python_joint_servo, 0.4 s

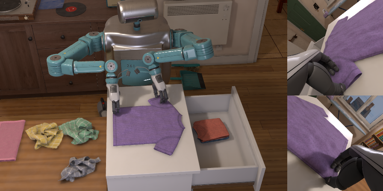R joints 106 41 -91 132 57 -89 91, 461 -125 225, 1 0 -100, 100 0 1, 24, tips 15 28 125, 21 66 125, 4 67 125. L joints 123 21 -104 134 77 -100 140, 398 101 226, 0 0 -100, -87 -50 0, 34, tips 15 -22 125, 21 -72 125, 4 -71 125. Torso joints 242. Base. Camera 1986 -29 1600, -76 2 -65, 5 100 -2
right.servo_j([1.852, 0.722, -1.593, 2.303, 1.002, -1.562, 1.588])
right.gripper.move(0.024)
right.move_thumb(0.015, 0.028, 0.125)
right.move_index(0.021, 0.066, 0.125)
right.move_middle(0.004, 0.067, 0.125)
left.servo_j([2.143, 0.368, -1.819, 2.342, 1.352, -1.751, 2.451])
left.gripper.move(0.034)
left.move_thumb(0.015, -0.022, 0.125)
left.move_index(0.021, -0.072, 0.125)
left.move_middle(0.004, -0.071, 0.125)
torso.move(0.242)
base.move(0.000, 0.000, 0.000)

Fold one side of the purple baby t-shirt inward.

right.servo_j([1.848, 0.720, -1.594, 2.281, 1.003, -1.551, 1.572])
right.gripper.move(0.009)
right.move_thumb(0.015, 0.037, 0.124)
right.move_index(0.021, 0.060, 0.125)
right.move_middle(0.004, 0.059, 0.125)
left.servo_j([2.141, 0.383, -1.829, 2.335, 1.338, -1.745, 2.432])
left.gripper.move(0.019)
left.move_thumb(0.015, -0.031, 0.125)
left.move_index(0.021, -0.063, 0.126)
left.move_middle(0.004, -0.063, 0.125)
